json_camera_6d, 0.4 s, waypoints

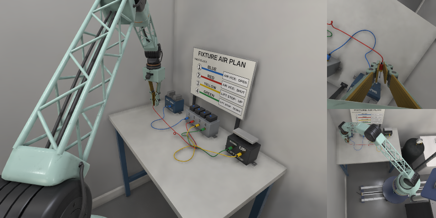R -55 -46 1235, 2 87 49, -82 -26 50, 12. Camera 1485, 0 -88 -48
{"arm": {"position": [-0.055, -0.046, 1.235], "rotation": [-0.569, 0.409, -0.713, -0.822, -0.264, 0.504], "gripper": 0.012}}

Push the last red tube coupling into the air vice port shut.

{"arm": {"position": [-0.040, -0.046, 1.279], "rotation": [-0.819, 0.298, -0.490, -0.573, -0.387, 0.723], "gripper": 0.007}}
